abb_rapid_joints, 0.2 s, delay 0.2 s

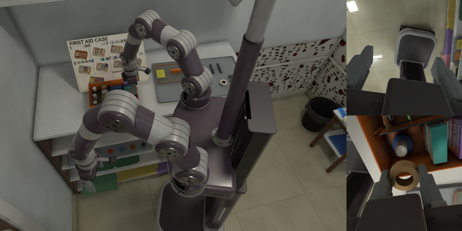R joints 31 33 37 86 3 27 -50, 392 -380 120, -3 4 -100, 29 -96 -5, 43. L joints -2 23 20 108 0 29 2, 420 179 212, 0 0 -100, 0 -100 0, 94. Torso joints 816. Base. Camera 93 567 1168, 5 -60 -80, -99 -11 2
T_ROB_R: MoveAbsJ [30.8,32.8,36.7,86.0,2.7,26.9,-49.9], vmax, fine, tool0;
T_ROB_R: g_MoveTo 42.6;
T_ROB_L: MoveAbsJ [-1.5,23.3,20.0,107.8,-0.2,28.8,1.7], vmax, fine, tool0;
T_ROB_L: g_MoveTo 94.0;
Set_torso [815.7];
Set_base [0.0,0.0,0.0];

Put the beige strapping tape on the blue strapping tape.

T_ROB_R: MoveAbsJ [28.7,34.6,35.9,83.8,4.1,27.9,-51.8], vmax, fine, tool0;
T_ROB_R: g_MoveTo 31.5;
T_ROB_L: MoveAbsJ [-1.5,23.3,20.0,107.9,-0.1,28.8,1.6], vmax, fine, tool0;
Set_base [0.2,0.0,0.0];
